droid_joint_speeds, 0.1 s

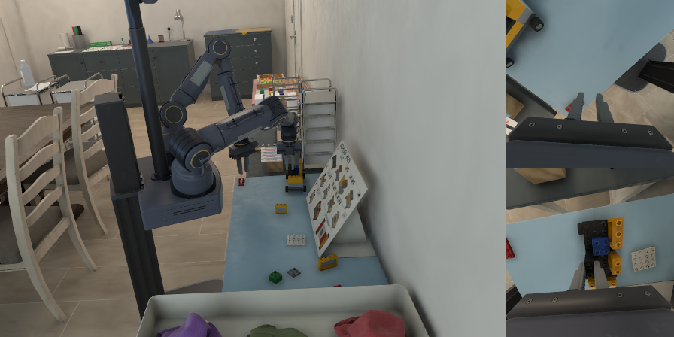R joints -18 88 29 50 -54 66 -11, 544 130 95, 0 0 -100, 92 -40 0, 15. L joints 2 46 7 129 -77 26 8, 333 159 111, 0 0 -100, -94 -33 0, 23. Torso joints 588. Base. Camera -108 -1428 883, 26 87 -42, 94 -32 -7

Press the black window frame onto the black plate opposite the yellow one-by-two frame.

[0.00, 0.03, 0.00, -0.04, 0.00, 0.00, -0.02, 0.93, 0.00, 0.00, 0.00, 0.00, 0.00, 0.00, 0.00, 0.79, 0.000, 0.000, 0.000, 0.00]
